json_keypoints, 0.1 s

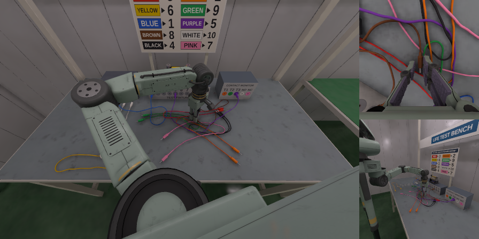R 594 -232 24, 0 0 -100, -48 88 0, 18. Base. Head -18 52. Camera 228 -23 524, 59 -19 -79, -31 -95 0
{"arm": {"points": [593.9, -231.9, 144.0, 603.0, -248.4, 23.9, 584.9, -215.0, 24.0]}, "base": [0.0, 0.0, 0.000], "head": [-0.315, 0.906]}

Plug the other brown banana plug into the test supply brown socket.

{"arm": {"points": [594.2, -231.5, 140.6, 603.4, -248.2, 20.6, 585.3, -214.8, 20.6]}, "base": [-0.2, 0.0, 0.000]}
